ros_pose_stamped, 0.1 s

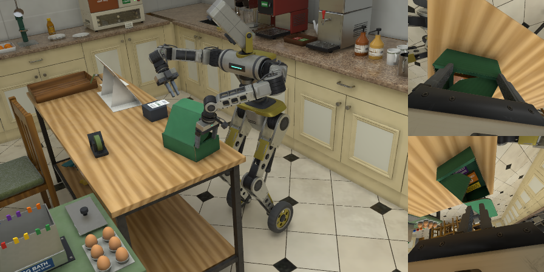R 469 -85 1054, 2 61 -79, -98 17 11, 16. L 511 168 891, 1 -26 -97, 100 4 0, 100. Base. Camera 1568 1429 1781, -57 -68 -46, -74 67 -8
right_pose: {position: {x: 0.4694, y: -0.0851, z: 1.0537}, orientation: {x: -0.597, y: 0.734, z: 0.246, w: 0.212}}
right_gripper: {position: 0.0159}
left_pose: {position: {x: 0.5109, y: 0.1677, z: 0.8911}, orientation: {x: 0.685, y: 0.717, z: -0.090, w: 0.094}}
left_gripper: {position: 0.0997}
base: {forward: 0.0000, left: 0.0000, turn_left: 0.000}

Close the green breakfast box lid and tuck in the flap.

right_pose: {position: {x: 0.4796, y: -0.0543, z: 1.0602}, orientation: {x: -0.657, y: 0.727, z: 0.130, w: 0.153}}
left_pose: {position: {x: 0.5108, y: 0.1683, z: 0.8744}, orientation: {x: 0.686, y: 0.717, z: -0.085, w: 0.088}}
left_gripper: {position: 0.1003}
